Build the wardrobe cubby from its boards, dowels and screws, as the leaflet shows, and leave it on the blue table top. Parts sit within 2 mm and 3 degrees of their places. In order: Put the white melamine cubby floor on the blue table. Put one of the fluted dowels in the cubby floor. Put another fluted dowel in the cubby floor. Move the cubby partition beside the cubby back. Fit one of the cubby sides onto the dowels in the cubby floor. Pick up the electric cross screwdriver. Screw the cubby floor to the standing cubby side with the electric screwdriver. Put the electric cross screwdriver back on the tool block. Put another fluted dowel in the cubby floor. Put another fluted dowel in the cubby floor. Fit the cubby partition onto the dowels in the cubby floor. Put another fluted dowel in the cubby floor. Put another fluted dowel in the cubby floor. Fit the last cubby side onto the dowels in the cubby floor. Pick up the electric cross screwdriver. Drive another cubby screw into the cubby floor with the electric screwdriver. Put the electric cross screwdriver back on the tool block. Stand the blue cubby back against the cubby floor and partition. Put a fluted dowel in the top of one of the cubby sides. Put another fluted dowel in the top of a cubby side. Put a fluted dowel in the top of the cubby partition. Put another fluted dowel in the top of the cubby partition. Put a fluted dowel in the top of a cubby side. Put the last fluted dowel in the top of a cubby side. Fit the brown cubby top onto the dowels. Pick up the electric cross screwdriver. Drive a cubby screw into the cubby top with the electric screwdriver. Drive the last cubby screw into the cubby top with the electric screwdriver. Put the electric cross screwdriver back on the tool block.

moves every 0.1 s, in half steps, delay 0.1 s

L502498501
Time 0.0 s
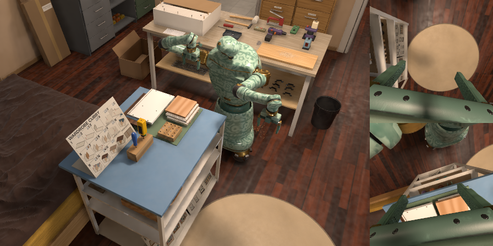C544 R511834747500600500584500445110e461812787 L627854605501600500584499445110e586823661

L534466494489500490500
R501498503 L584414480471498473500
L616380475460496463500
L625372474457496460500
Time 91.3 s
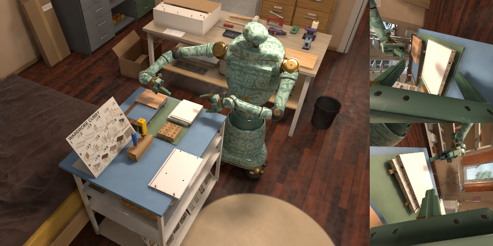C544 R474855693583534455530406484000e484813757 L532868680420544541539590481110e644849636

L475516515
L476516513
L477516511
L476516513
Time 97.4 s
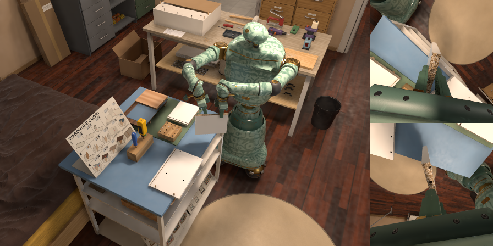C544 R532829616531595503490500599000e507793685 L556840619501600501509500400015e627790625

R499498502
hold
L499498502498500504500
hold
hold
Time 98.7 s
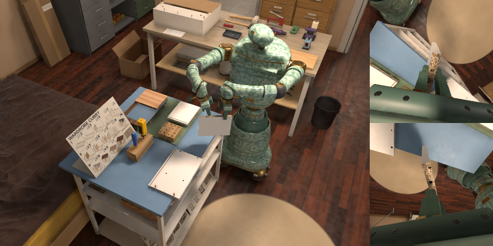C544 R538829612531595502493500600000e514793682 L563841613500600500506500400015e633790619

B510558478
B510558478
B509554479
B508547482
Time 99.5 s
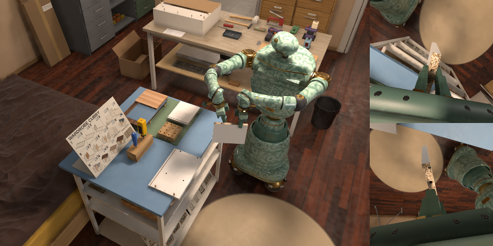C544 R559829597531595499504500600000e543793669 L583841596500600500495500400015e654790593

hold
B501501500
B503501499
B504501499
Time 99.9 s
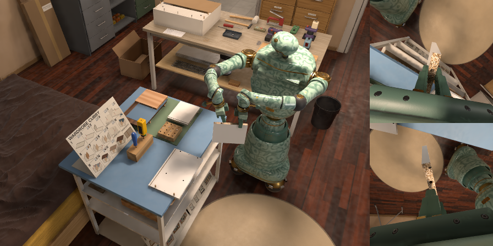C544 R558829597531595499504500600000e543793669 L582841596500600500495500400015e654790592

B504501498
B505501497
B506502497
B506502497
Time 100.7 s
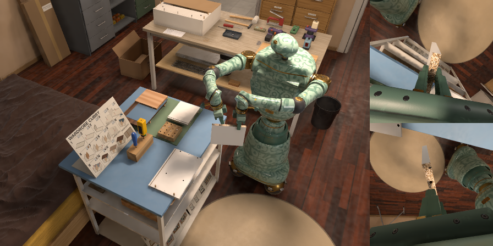C544 R555829594531595498506500600000e541793666 L579841592500600500493500400015e651790587

B510504495
B511504495
B512504495
B512504494
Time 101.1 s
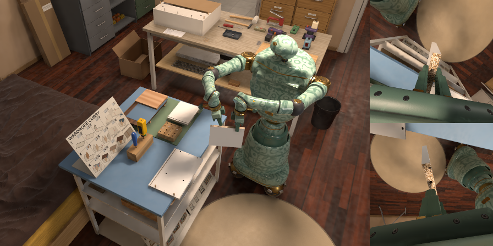C544 R552829590531595498508500600000e539793662 L576841588500600500492500400015e647790582

B513505494
B514505494
B516505491
B519505487
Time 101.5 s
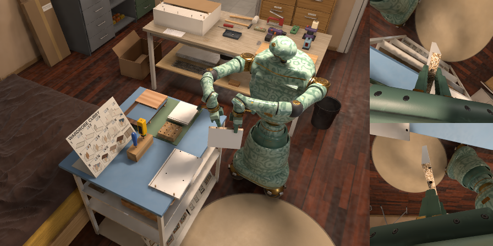C544 R550829588531595497508501600000e539793658 L574840586501600499491499400015e647790578

B522503485
B522503487
B518506492
B514507494
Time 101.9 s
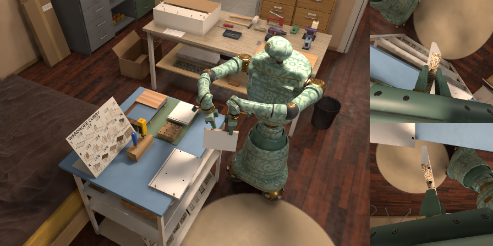C544 R542830583531595496512500599000e537792651 L566841580501600500487500401015e642791568

B513508494
B514508493
B515507493
R496504489 B517507493
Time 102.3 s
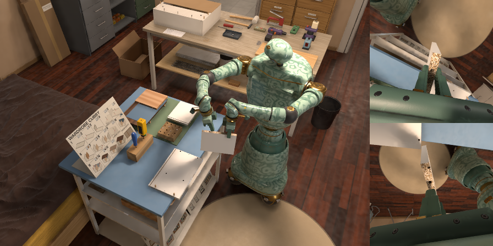C544 R539829578531595495514500599000e535792645 L563840574500600500485500401015e637792560

B518507492
B519507491
R497504492 B520508491
B520508490
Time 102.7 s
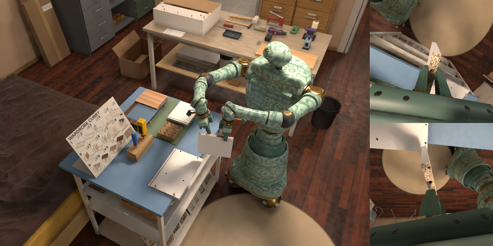C544 R534829573531595494517500599000e532792640 L558840568500600500482500402015e632792552

B521507490
B521507491
B521508490
B521508490
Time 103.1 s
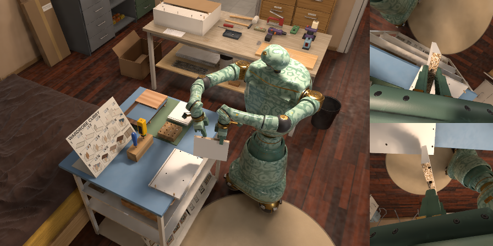C544 R528829567530595494520500598000e528792634 L551840562500600500479500402015e625792544

B522508490
B522508490
B522508490
B522508490
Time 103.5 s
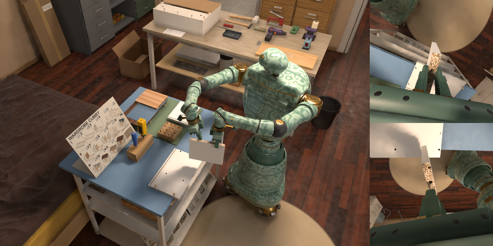C544 R521829561530595493523500597000e523792629 L545840555500600500476500403015e617792535

B522508490
B522508490
B522508490
B523510493
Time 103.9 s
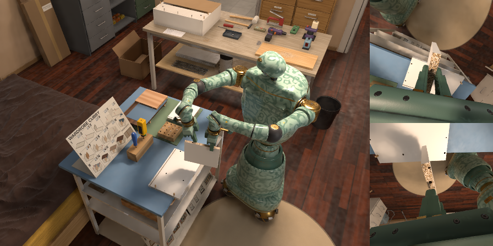C544 R514829557530595492527500596000e518792624 L537840550500600500473500404015e609792528

B524512494
B524511493
R471514495 B523508490
R477508498 B521506487
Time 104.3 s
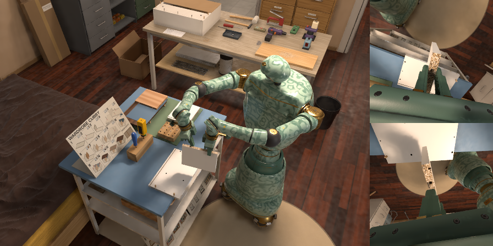C544 R509829548529595491529500596000e513793617 L533840541500600500471500404015e599793522

B520505487
R500498487 L494496493 B519506489
L488500492 B520507490
B523508488
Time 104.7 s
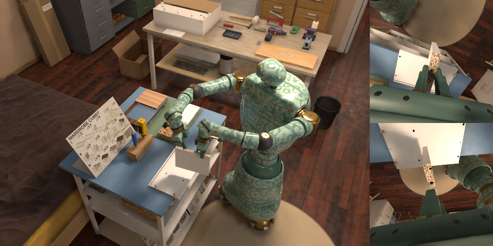C544 R497830542530595490532499595000e507793613 L521841535501600500467501406015e589792514

R513492510 B522507489
R524484520 L521484516 B519507490
R523490517 L520490514499500502500 B518506491
B518506492
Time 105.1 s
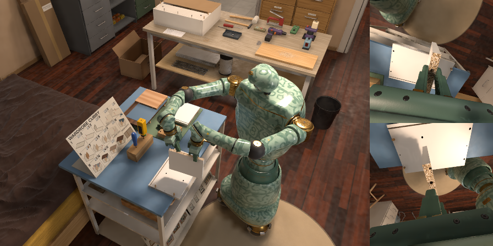C544 R493829541529595489535500594000e501793613 L516840532500600500464500407015e583791506

B519507492
B519507491
B518506492
B517506492
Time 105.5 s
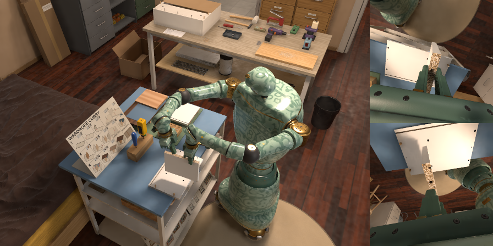C544 R486829536529595489537500593000e496794609 L509841527501600500462500407015e576791500

B517506492
B517506492
R502502501 B516506492
B515506493
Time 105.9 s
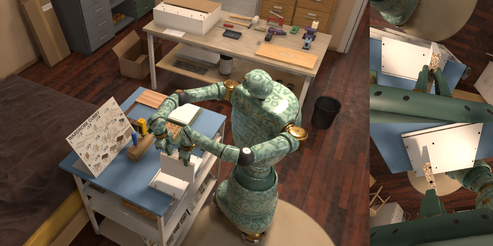C544 R479829533529595488540500592000e491794605 L502841523501600500460500408015e567791494

B515506493
B515506493
B514505494
B513504494
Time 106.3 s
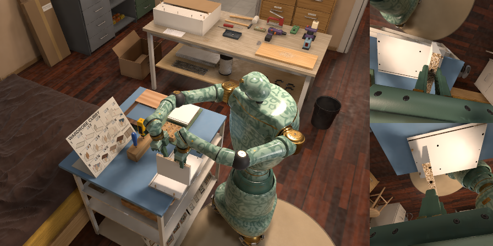C544 R475829530528595487542500591000e489794602 L497841520501600500458500409015e563791490

B512505494
B512505494
B511504495
B510504496
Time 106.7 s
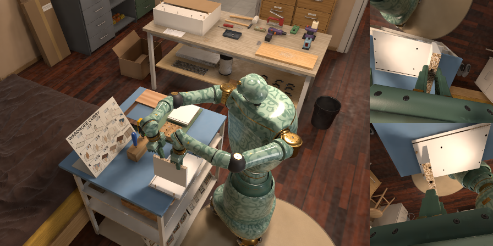C544 R471829528528595487543500590000e485794600 L493840517501600500456500410015e557791486

B510503495
L502498501 B509503495
B508503496
B508503497
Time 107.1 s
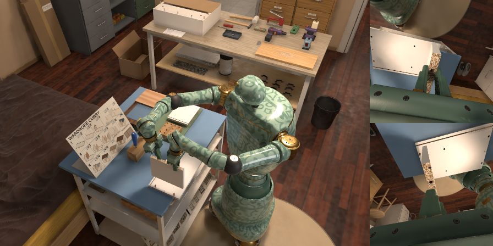C544 R467829526528595486545500589000e482794598 L489841516501600500455500411015e552791483

B507503497
B506502497
B505502498
B504502498
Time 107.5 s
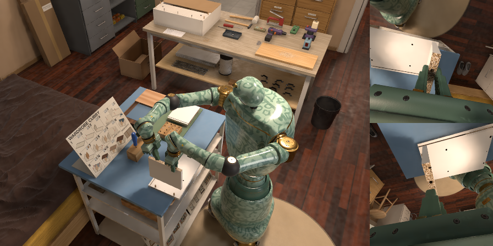C544 R465829525528595486545500589000e481794597 L487840514501600500454500411015e550791481

B504501498
B503501499
B502501499
hold
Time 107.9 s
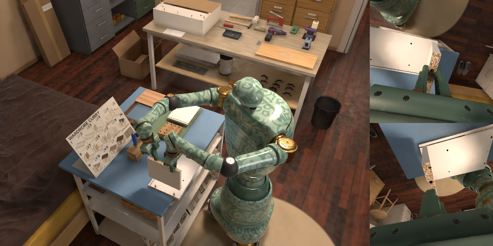C544 R464829525528595486546500589000e480794596 L485841513501600500454500411015e549791480

hold
hold
R495526487 L498516495
R490546475 L494530489500498500500
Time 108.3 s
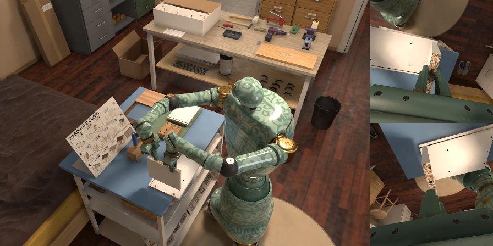C544 R463830524528595486546500589000e480794596 L485841513501600500454500411015e549791480

R493534481 L492538483
R498512495 L493534488500498500500
L498518495
hold
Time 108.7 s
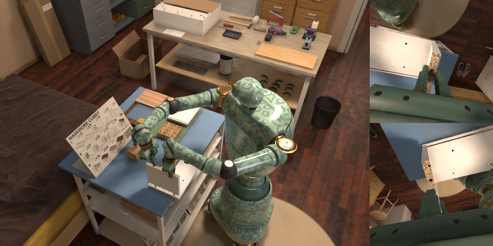C544 R462836521528595486546500589000e481796591 L484849510502600500455501411015e548796480

hold
L500500500502500501500
hold
hold
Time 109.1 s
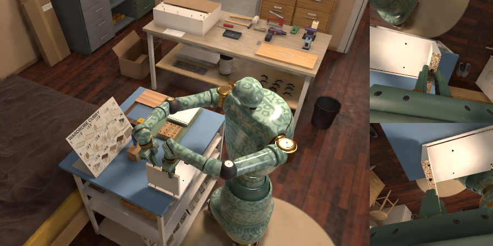C544 R462835521528595486546500589000e481796591 L484849510502600500455501411015e548796480

L502498501
hold
hold
R504502502
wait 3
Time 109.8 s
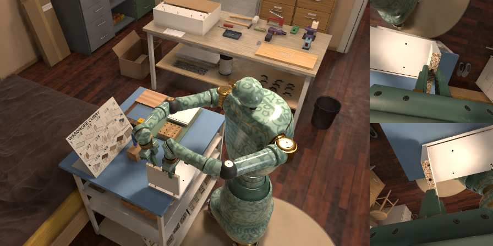C544 R462836521528595486546500589000e481797592 L484849510502600500455501411015e548796480

R500508500 L500502500
R498516499498498499500 L500506500
R500516500 L500508500
R502514501 L500510500
R501514503 L502510501
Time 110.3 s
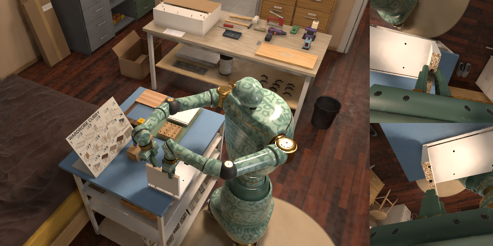C544 R462838521528595485545500589000e481798592 L483850510502600500455501411015e548797480

R502514501 L502512501
R502514501 L502512501
R502514501 L499514502
R500510500 L499514502
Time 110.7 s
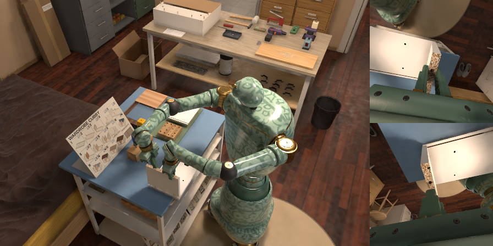C544 R462841521528595485545500589000e481800592 L484851510501600500456501410015e548798480

hold
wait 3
R499502502
R497502501
hold
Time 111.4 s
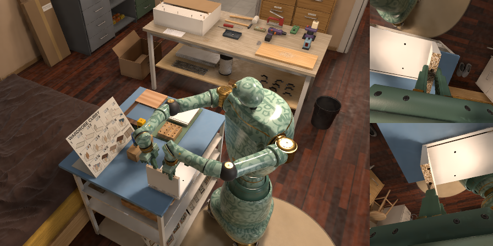C544 R462842521528595485545500589000e481800592 L484852510501600500456501410015e548798480

hold
hold
R499510502
R499518502
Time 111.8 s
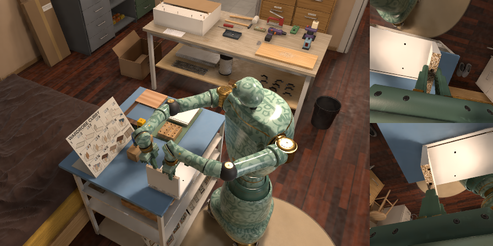C544 R462842521528595485545501589000e481800592 L484852510501600500456501410015e548798480

R499522502
R499522502499502502500
R499524502 L499518502
R499528502500500500500 L499524502
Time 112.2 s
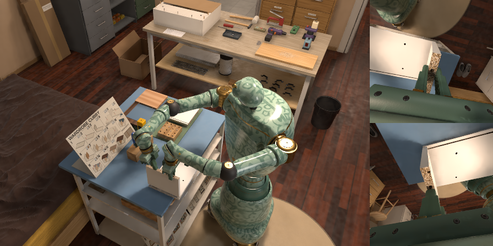C544 R461845521527595484546502589000e481803593 L484853510502600500456501410015e548799480

R499532502 L500528500
R498538504 L499532502
R498538504 L499532502
R498536504 L499532502
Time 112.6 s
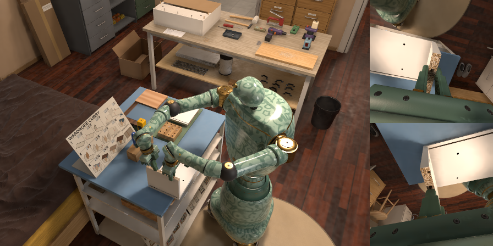C544 R461846521527595483546503589000e481803593 L484854510501600500456501410015e548800480

R499538502 L499532502
R498540504 L499534502
hold
hold
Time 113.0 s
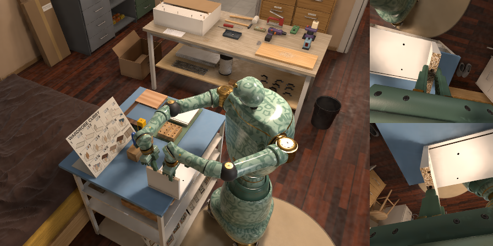C544 R462847521527595483546503589000e481804593 L484855510501600500456501410015e548800480

R499540502 L497532501
R499542502 L499534502
R498542504 L499536502
R498544504 L497538501
R498546504 L499538502
R498546504 L499538502
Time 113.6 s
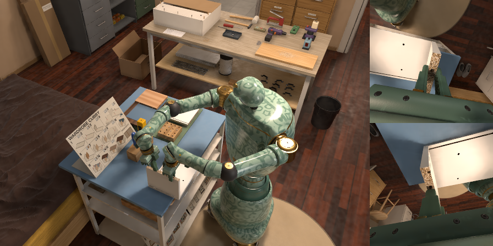C544 R462847521526595483546504589000e481804593 L484855510501600500456500410015e548801481

hold
hold
R498546504 L497540501
L497542501
R499546502
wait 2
R499532502 L499530502
R499518502 L499520502
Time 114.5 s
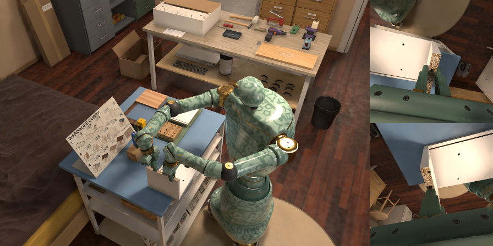C544 R462848521526595483546504589000e481805593 L484855510501600500456500410015e548801481

R501504503 L499510502
R501492503 L501502503501500498529
R501490503 L501500503
hold
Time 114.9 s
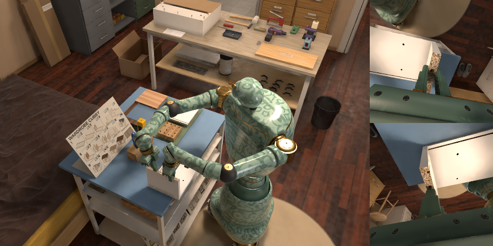C544 R461847521527595484546502589000e481804593 L484855510501600501456501410017e548801479

hold
R499502502 L500502500
R488488507 L500482500
R476472513 L502460501
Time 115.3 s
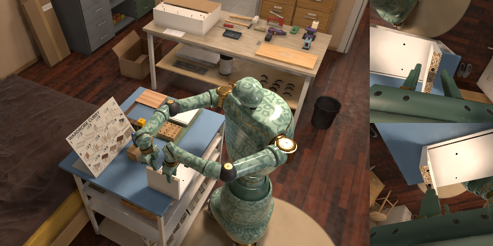C544 R461846522527595484546501589000e481803593 L484854510502600501455501410044e548800480

R471466515 L504450500
R473466516 L503454499
R474456523502500501500 L500474500
R477450535
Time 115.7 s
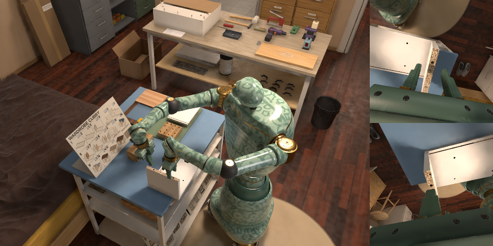C544 R455837525527595484545502589000e481795593 L484843510502600501456501410044e548793480

R474470570504500506500
R471494604506500511540
R470506621506502511540
R472506622507502510540
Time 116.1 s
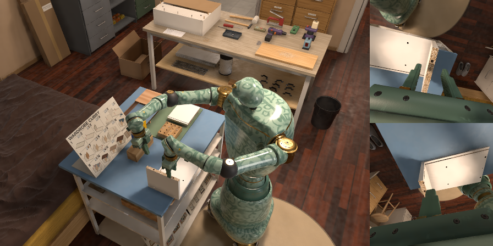C544 R449831543522597487546502589018e478792611 L484843510502600501455501410044e548793480

R471506619508500511540
R471506619507500512532 L503502499
R472506622507500512500
R470506621508500511500
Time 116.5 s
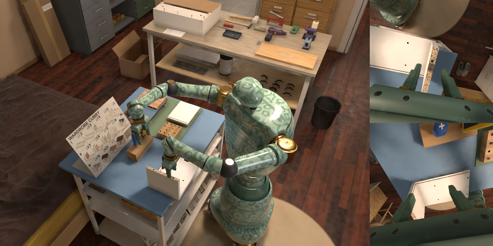C544 R442831570512599491546502589075e480791633 L484843510502600501455501410044e548793480

R471506619508502511500
R471506619507502512500
R472512613506500511500
R477518595505500509500
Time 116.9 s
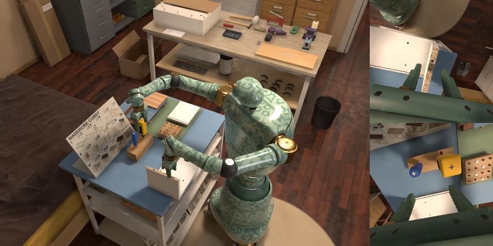C544 R437832593504600496547502588075e484791646 L484843510502600501455501410044e548793480

R487514556505500504500
R496506518504500502500
hold
hold
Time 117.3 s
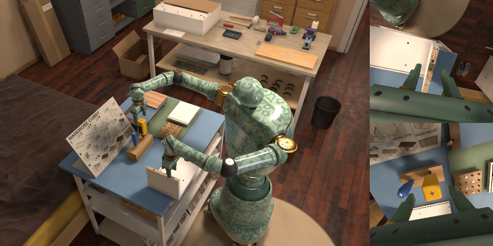C544 R433834606500600498547501588075e488792653 L484843510502600501455501410044e548793480

hold
hold
R503502499 L500504500
L500506500
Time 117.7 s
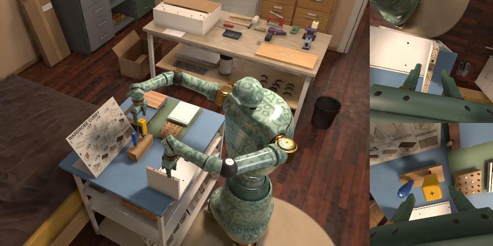C544 R433834606500600499547501588075e488792653 L484843510502600501455501410044e548793480

R503504499
hold
hold
hold
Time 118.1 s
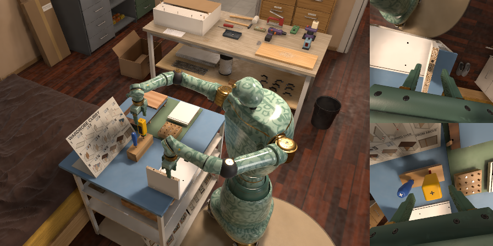C544 R434835606500600499547501588075e488792653 L483843510502600501455501410044e548793480

R504530497502498501500
R504558495502496501500
R502564496
R501556498
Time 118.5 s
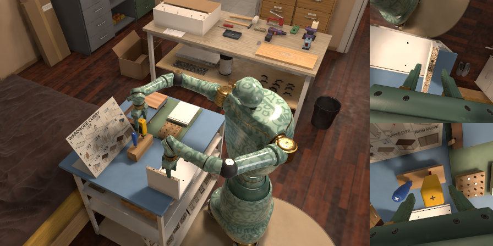C544 R434842605500600500546500589075e488794653 L483843510502600501455501410044e548793480

R503554499
R502552501
R502538501
R502524501
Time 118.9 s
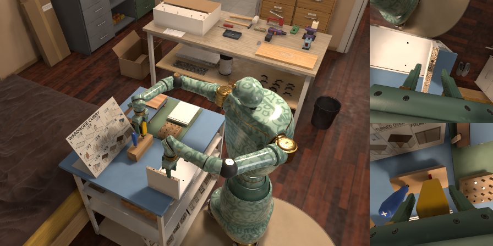C544 R434854605500600500546500589075e488799653 L483843510502600501455501410044e548793480

R502512501
hold
hold
R502502501502500501460
R502502501502500501460
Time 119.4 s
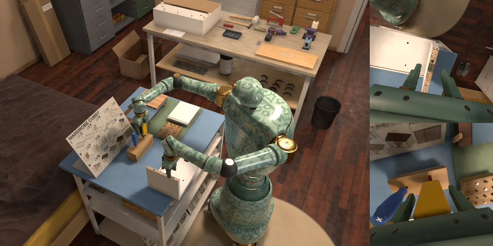C544 R434856605500600500546500589075e488800653 L483843510502600501455501410044e548793480

R501500498500500500460
R500500500500500500460
hold
hold
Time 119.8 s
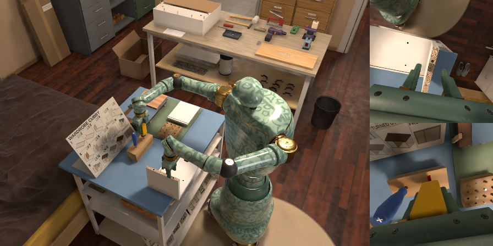C544 R434856605500600500546500589042e488800653 L483843510502600501455501410044e548793480

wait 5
R502498501
hold
hold
R503492499 L494486493511488496500
R501482498 L487474485523476493500
R500462500 L484482482530470492500
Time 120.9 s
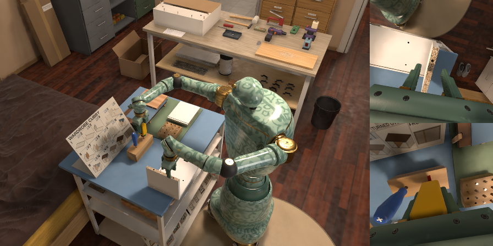C544 R434855605500600500546500589042e488800653 L483842510503600504459505409044e548793481

R502446501 L483496481532468493500
R503438499 L480500482534466494500
R503442499 L478498481534466494500
R514452504 L478500481535466496500
